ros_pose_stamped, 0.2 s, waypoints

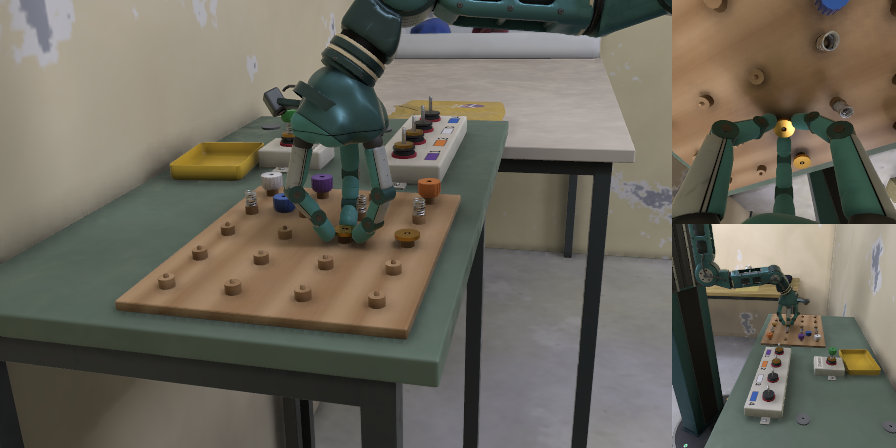R 339 189 29, 0 0 -100, -59 -81 0, 22, tips 0 -19 152, 17 10 153, -17 10 153. Base. Camera -68 785 292, 54 -77 -34, -83 -56 -4
pose: {position: {x: 0.3392, y: 0.1888, z: 0.0293}, orientation: {x: 0.951, y: -0.309, z: 0.000, w: 0.001}}
gripper: {position: 0.0222}
thumb: {thumb_x: 0.0000, thumb_y: -0.0190, thumb_z: 0.1525}
index: {index_x: 0.0166, index_y: 0.0096, index_z: 0.1526}
middle: {middle_x: -0.0173, middle_y: 0.0100, middle_z: 0.1527}
base: {forward: 0.0000, left: 0.0000, turn_left: 0.000}

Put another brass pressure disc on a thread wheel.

pose: {position: {x: 0.3396, y: 0.1882, z: 0.0358}, orientation: {x: 0.951, y: -0.309, z: 0.000, w: 0.001}}
gripper: {position: 0.0077}
thumb: {thumb_x: 0.0000, thumb_y: -0.0155, thumb_z: 0.1510}
index: {index_x: 0.0129, index_y: 0.0076, index_z: 0.1509}
middle: {middle_x: -0.0132, middle_y: 0.0075, middle_z: 0.1509}
